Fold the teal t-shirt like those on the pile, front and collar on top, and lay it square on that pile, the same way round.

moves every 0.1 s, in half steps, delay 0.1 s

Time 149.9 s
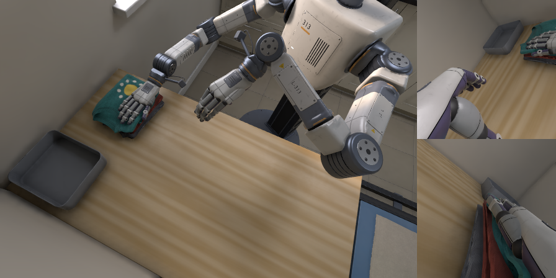C562 R447686371475589461453454425029t554604574i527643597m504653602r483645597l460623585e512664477 L513634348484598491586518548096t515512623i521394624m504394625r487393622l472397603e591611299

R500508500t501499500
R500508500
R500508500502500498500t500501500
Ri500500499
Rt500500501l499500501
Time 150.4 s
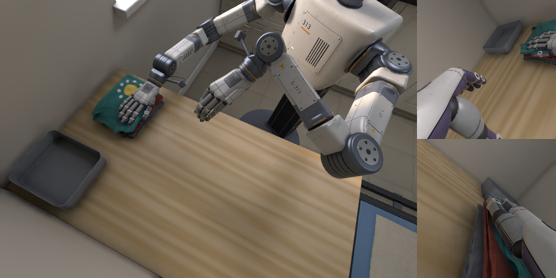C562 R447687371476589461453454424030t555604574i527643597m504653602r483645597l460623585e512664477 L513634348484598491586518548096t515512623i521394624m504394625r487393622l472397603e591611299

hold
R498504500i500500501m501500500
R498498500r499500500l500500501
R500488500l500500499
R500476500t500500499i500499501
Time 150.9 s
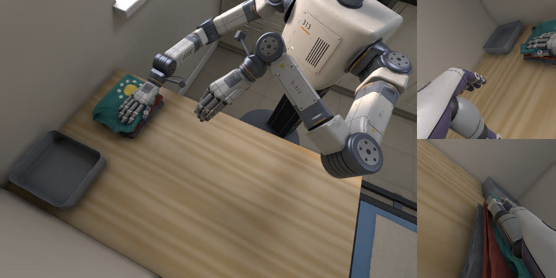C562 R447687371476589462453455424030t555604575i527644596m505654602r483645597l460623585e512664477 L513634348484598491586518548096t515512623i521394624m504394625r487393622l472397603e591611299

R498464500i500499501
R498456498l500501498
R502452500r501500500
R504452502i500500499
R504450506
